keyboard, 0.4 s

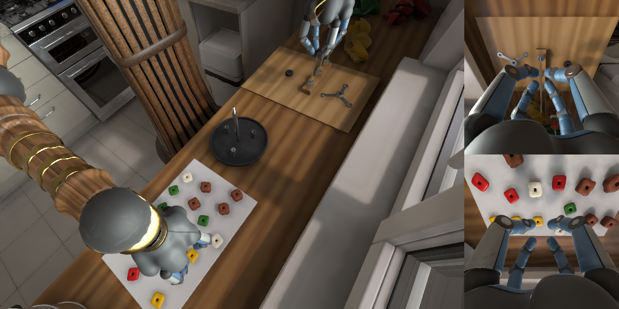R -179 543 67, 0 100 0, 99 0 13, 41, tips 0 -30 179, 30 0 179, 0 30 179, -30 0 179. L 238 453 656, 0 100 0, -99 0 -13, 24, tips 0 22 179, 21 0 179, 0 -22 179, -22 0 179. Camera 637, -10 86 51, 99 11 0

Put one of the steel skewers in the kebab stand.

L> f55 s1
